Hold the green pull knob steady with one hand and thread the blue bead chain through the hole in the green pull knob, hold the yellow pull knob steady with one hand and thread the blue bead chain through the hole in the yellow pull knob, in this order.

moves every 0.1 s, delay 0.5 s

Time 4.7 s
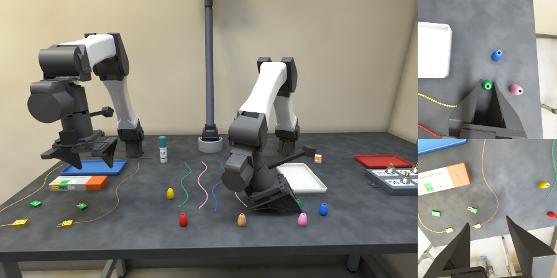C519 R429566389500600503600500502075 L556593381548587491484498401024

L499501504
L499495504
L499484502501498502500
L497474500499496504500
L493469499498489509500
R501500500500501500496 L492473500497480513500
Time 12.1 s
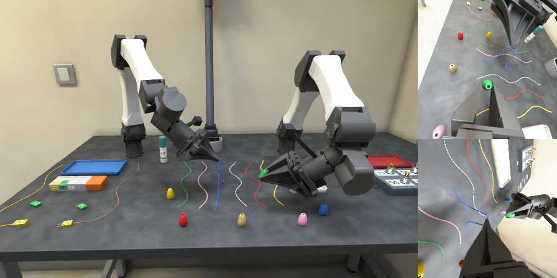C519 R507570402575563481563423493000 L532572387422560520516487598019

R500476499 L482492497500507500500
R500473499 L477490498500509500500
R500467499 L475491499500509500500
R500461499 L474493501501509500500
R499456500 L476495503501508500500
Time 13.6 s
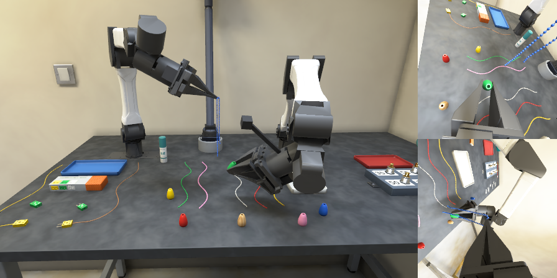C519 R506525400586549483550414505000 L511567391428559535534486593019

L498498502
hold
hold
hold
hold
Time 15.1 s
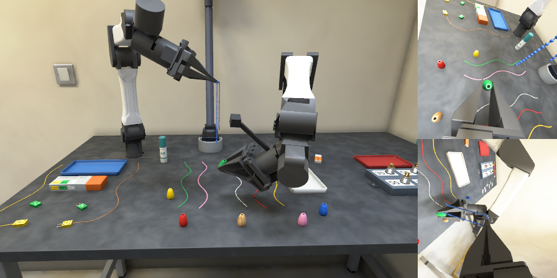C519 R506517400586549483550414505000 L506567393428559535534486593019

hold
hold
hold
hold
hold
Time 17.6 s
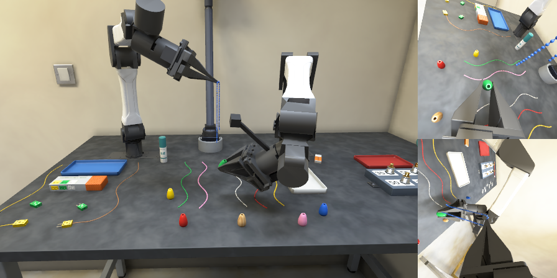C519 R506517400586549483550414505000 L506567393428559535534486593019

hold
hold
hold
hold
hold
hold
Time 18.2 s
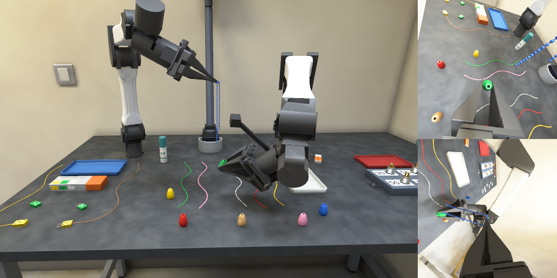C519 R506517400586549483550414505000 L506567393428559535534486593019

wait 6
L498497501
R500501500 L496497506
R500503500 L494497510
R499507499 L493497513
R500509500 L493497513
R500510501 L495498510
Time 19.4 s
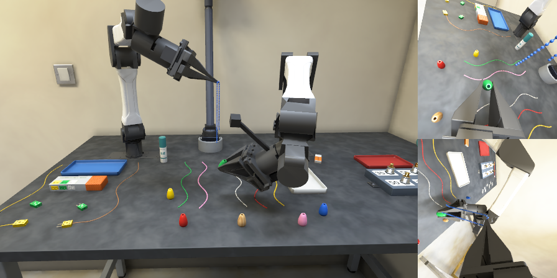C519 R506517400586549483550414505000 L506567393428559535534486593019

R499510500 L497498507
R500510500 L498498504
R500509500 L498497503
R499506500 L498497502
R500504501
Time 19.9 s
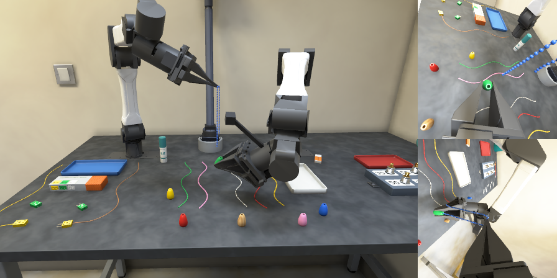C519 R506520400585549483550414505000 L504566398428559535534487593019

hold
R499500500
hold
hold
hold
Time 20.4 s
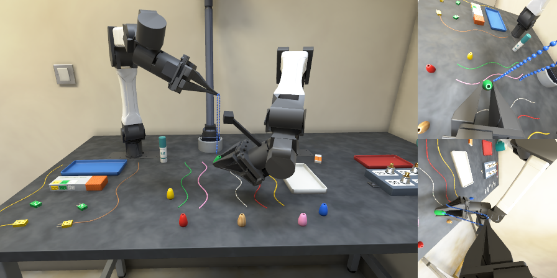C519 R506525400585549483550414505000 L503566400428559535534487593019

hold
hold
hold
hold
hold
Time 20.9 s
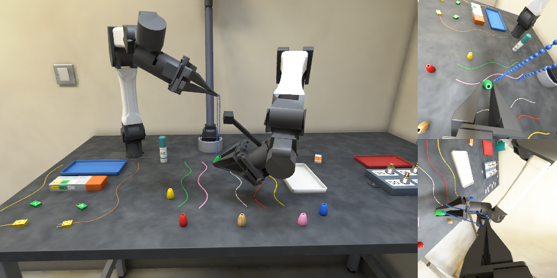C519 R506526400585549483550414505000 L503566400428559535534486593019

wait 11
L498498503
L496499505
L496499505
L497499504
L497499504
L497499504
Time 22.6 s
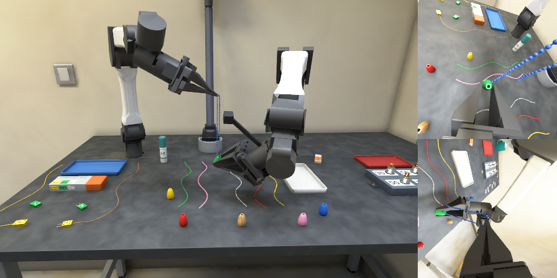C519 R506526400585549483550414505000 L503566400428559535534487593019

hold
hold
hold
hold
hold
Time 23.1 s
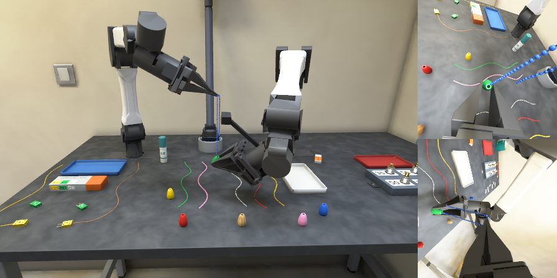C519 R506526400585549483550414505000 L502567402428560535534487593019

L498497501
hold
L499497501
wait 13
R500509501
R500518501
R499516500
hold
hold
hold
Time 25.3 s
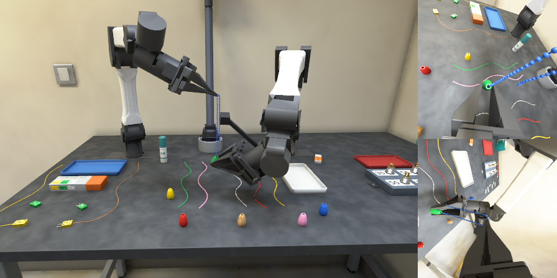C519 R506526400585549483550414505000 L501567402428560535534486593019

hold
hold
hold
hold
hold
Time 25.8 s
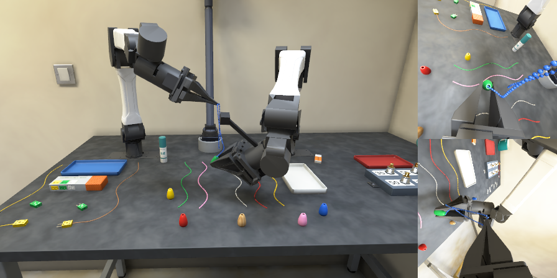C519 R506531400585549483550414505000 L501567402428560535534486593019

R500497501
R500496501
R499493500
R499491500
R500490500
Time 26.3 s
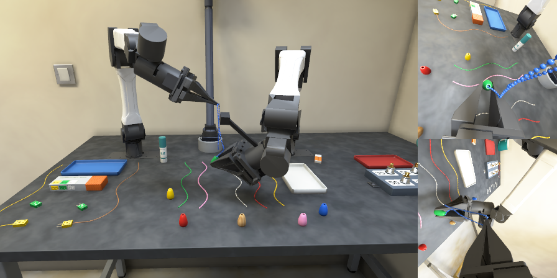C519 R506531400585549483550414505000 L501567402428560535534486593019

R500492501
hold
R500496500
hold
hold
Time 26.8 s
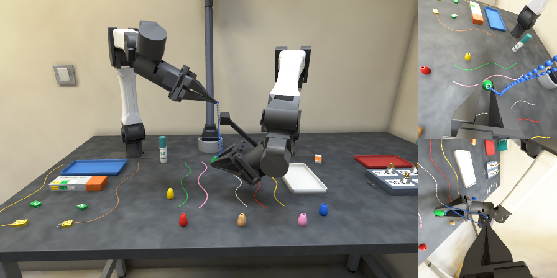C519 R506530400585549483550414505000 L501567402428560535534486593019

hold
hold
hold
hold
hold
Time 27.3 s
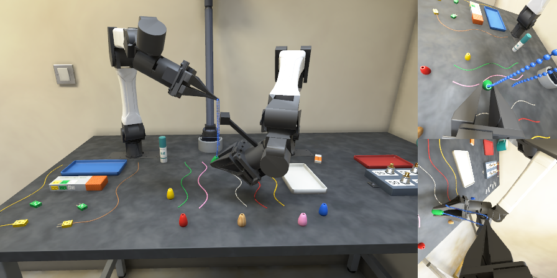C519 R506528400586549483550414505000 L501567402428560535534486593019

hold
hold
R500502500
R500506500
R500509500
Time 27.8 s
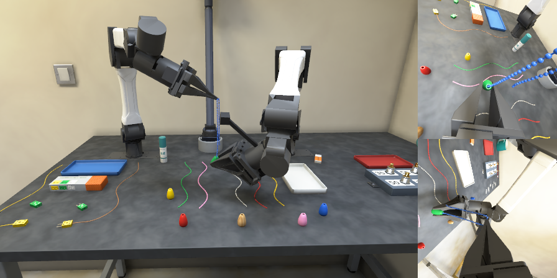C519 R506528400586549483550414505000 L501567402428560535534486593019

R499509501
R499505501
hold
hold
R500499500
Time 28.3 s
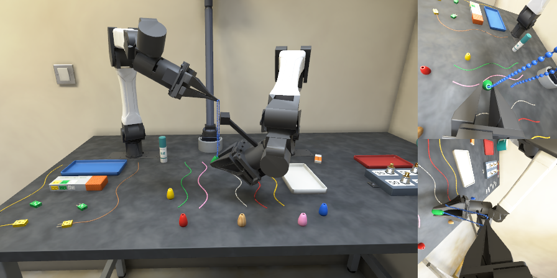C519 R506529400586549483550414505000 L501567402428560535534486593019

hold
hold
hold
hold
hold
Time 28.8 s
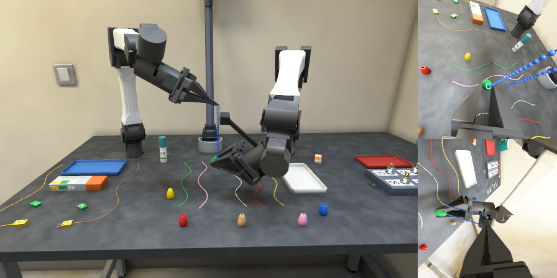C519 R506531400585549483550414505000 L501567402428560535534486593019

hold
hold
hold
hold
hold
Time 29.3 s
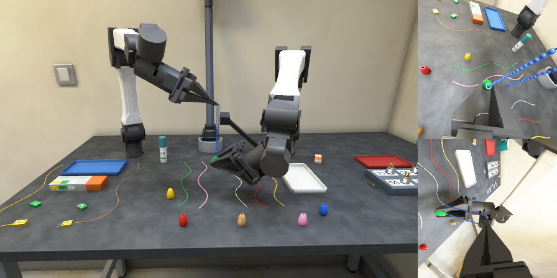C519 R506531400585549483550414505000 L501567402428560535534486593019

hold
hold
R500501500
R500504500
R499508499
R500510500
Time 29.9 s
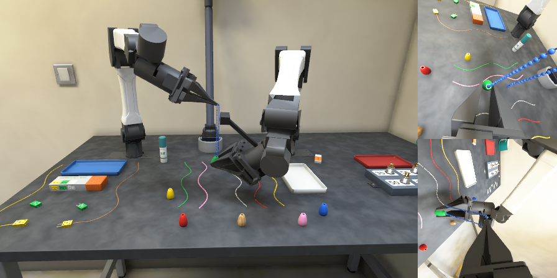C519 R506531400585549483550414505000 L501567402428560535534486593019

R500511501
R499512500
R500512501
R499512500
R500511500
R500513501
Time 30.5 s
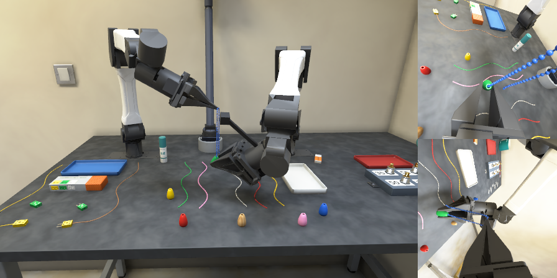C519 R507534400586549483550414505000 L501567402428560535534486593019

R500516499
R500521500
R499524499
R500527500
R500528500
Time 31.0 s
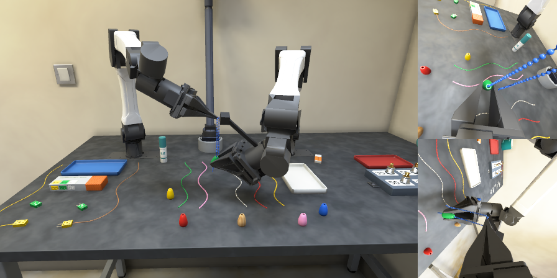C519 R506541400586549483550414505000 L501567402428560535534486593019

R500529501
R500527501
R499523499
R499517499
R499512500
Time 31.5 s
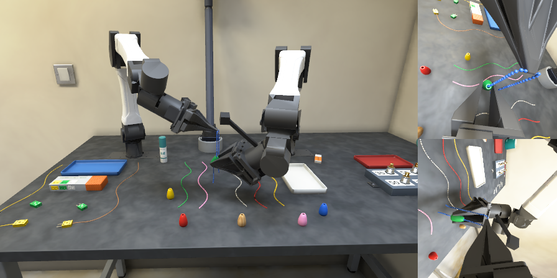C519 R506550400586549482550414505000 L501567402428560535534486593019

hold
hold
hold
hold
hold
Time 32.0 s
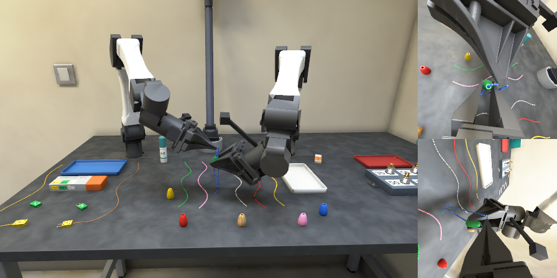C519 R506562400586549483550414505000 L501567402428560535534486593019

R498500501500500500516
R495496501
R484485503
R472473505 L499497501498501501500
R465464506 L500497502491506502500
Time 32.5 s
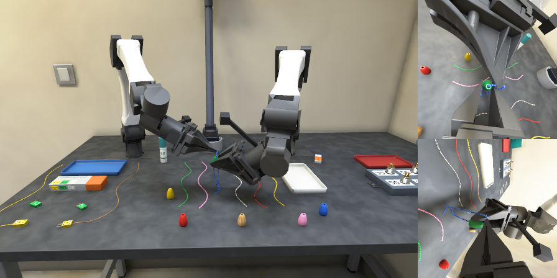C519 R506563400586549482550414505000 L501567402428560535534486593019

R465463507 L501496502483512503500
R472474505 L502495501473519504500
R479487503501500500516 L503494501466524505500
R482495501503501501500 L503495502462527505500
R482497500504502503500 L503496503461528505500
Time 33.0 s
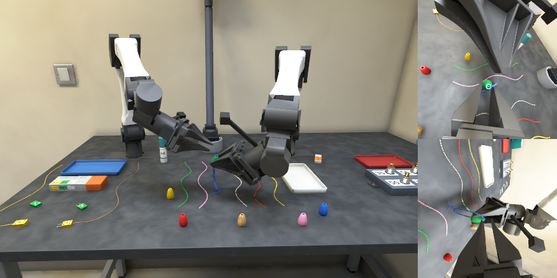C519 R500559401585549483551414504016 L501567402428560535535487593019

R482498499505504506500 L503495502461529504500
R484501498507506510500 L503494501461530504500
R488506497511509514500 L502494500461530503500
R492510496515512517500 L502495501461530503500
R495514496517514519500 L502498502461530502500
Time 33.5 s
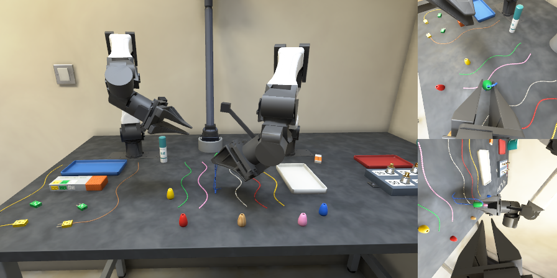C519 R487549403585550483551414503016 L503566403434569528561528574019

R499515497517514520500 L501500503461530501500
R501515498517513520500 L500504505462530499500
R502514497518513520500 L500506506461530498500
R502514497518513519500 L500507507461529497500
R501514498517514518500 L500507507462528497500
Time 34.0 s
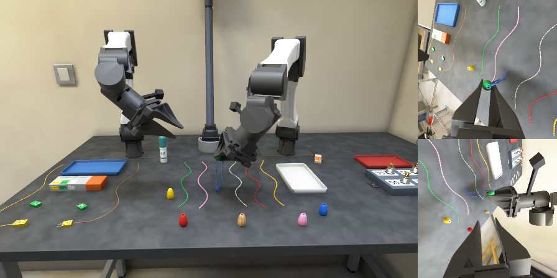C519 R481551402572567482565426483032 L504565404440579511580560505019

R500515499517514518500 L500508509465525497500
R499516498517514516500 L499511512470521497500
R497521496517516509500 L499516518480514498500
R494526495516518502500 L499521523490507499500
R493529494513519496500 L500524525496502500500
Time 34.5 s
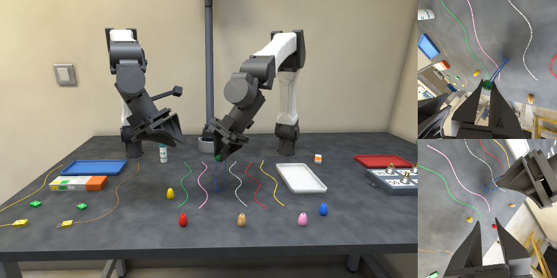C519 R481558400542590493577460449032 L504567406441580489563538432019

R491529493512519493500 L499526527498501500500
R490528494510518491500 L500526528
R492525495508516491500 L500525526
R494521497506513492500 L500521522
R495516498505510494500 L499516517
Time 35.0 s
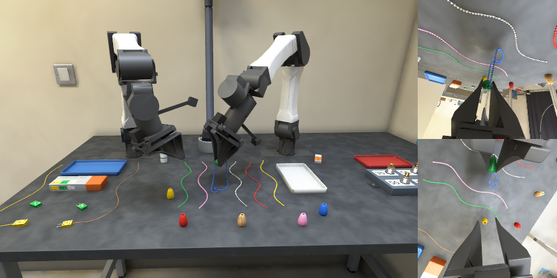C519 R479567399525596512565493424032 L504574413439575475540501408019

R497509499 L500508509
R499504500502502498500 L500502504
hold
hold
L499502502
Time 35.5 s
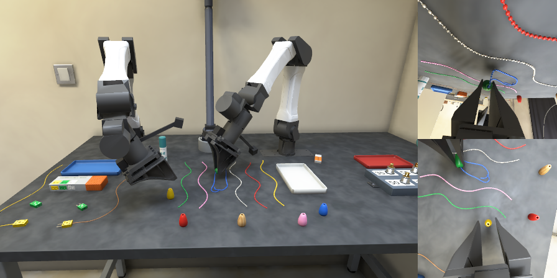C519 R476579396542589517540499408032 L504587426439575474539500408019

L499504504
L499507506
L500508506
L502510506
L504513506502500498513
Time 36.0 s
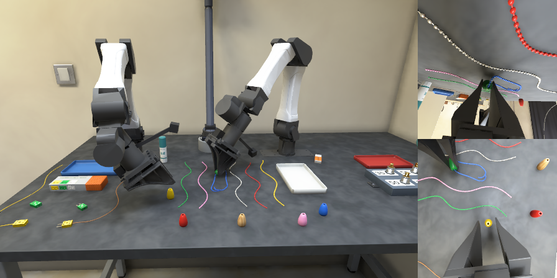C519 R475581396545588517536500407032 L504589428439575474539500408019

hold
hold
hold
hold
hold
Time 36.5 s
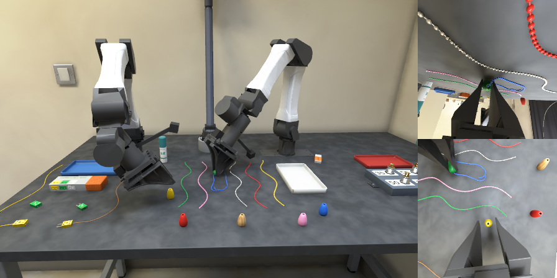C519 R475581396545588517536500407032 L502589429436572472539499408019

L508513508
L508510508
L508505509504500495500
L508498508505497494500
L508492505507494494496
L503488499509487494500
L498487495512480493500
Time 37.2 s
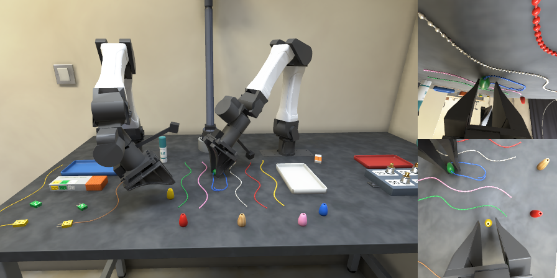C519 R475581396545588517536500407032 L502589429436571472539499408032

L497491491514473490496
L497496492517470489500
L499499493518469488496
L499499495517470488500
L499498494517469488500
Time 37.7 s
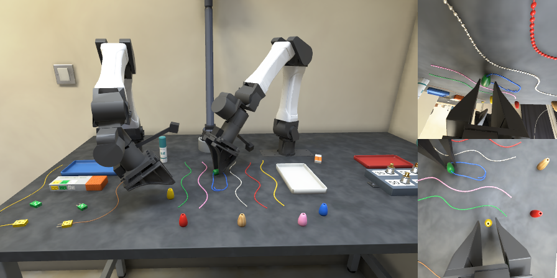C519 R475581396545588517536500407032 L504587430446580473551505414028

L499498493518469488500
L499498493518469488500
L500499494516471489500
L500499495512477491500
L500499496509484494500
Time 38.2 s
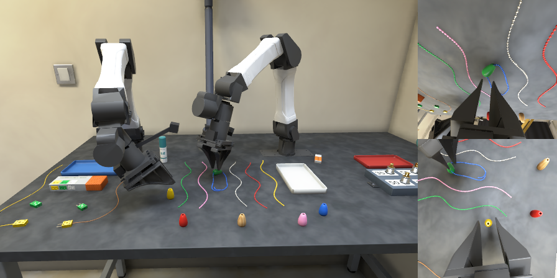C519 R475581396545588517536500407032 L503585427475594478587511451020

L499500498505492497500
hold
hold
hold
R499506501 L499504498
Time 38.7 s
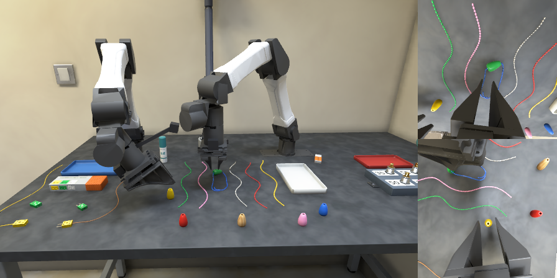C519 R475581396545588517536500407032 L502584424498600497600502497020

R498511501 L498509498
R498516501 L497514498
R499519501 L497517498500500499500
R500520501 L499518499
R500519501 L501517500
R499517500 L501514501501500500500
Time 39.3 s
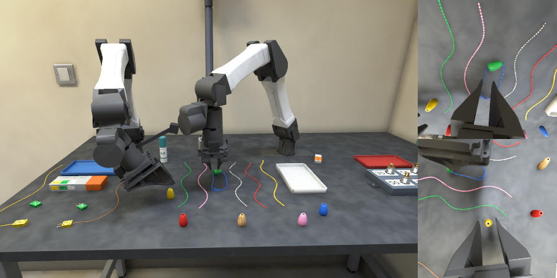C519 R475582396545588517536500407032 L502585424500600500600500501020

R499516500 L500510501
R500513501
R500509501 L500506501
R499508501
hold
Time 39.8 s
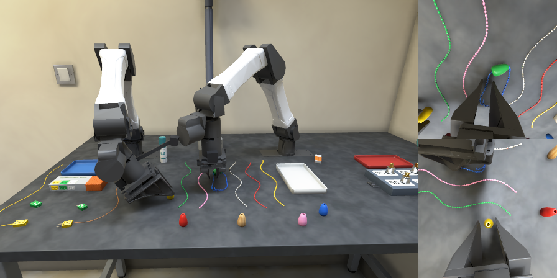C519 R474590396545588517536500407032 L501592423500600499600500501020

hold
R499512500 L501507500
R500515500500500501496 L501508500500500500496
hold
R499515500 L501509501501500499496
R499515499499499502496
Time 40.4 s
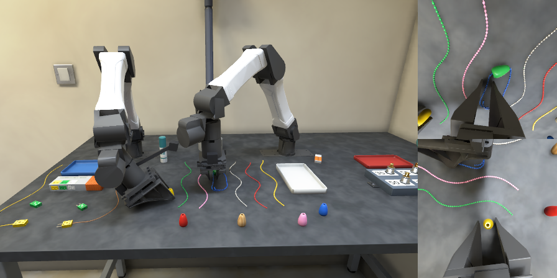C519 R474593396546587517536500407032 L501592423500600500600500501020

L503508500501500498497
R500515498499499502496
L502508501501501498497
R500515498498499503496
L503508500501500498497
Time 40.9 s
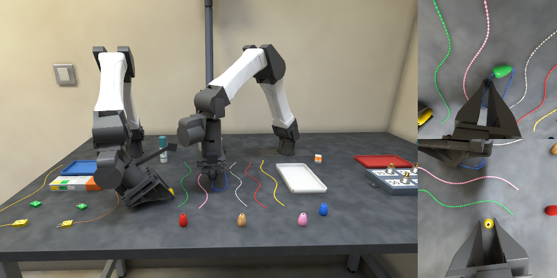C519 R474593397547586518535500406024 L500592423498600499600502501012

hold
hold
R498515499499499504496 L504506501
L503503501
L502498501501500499500
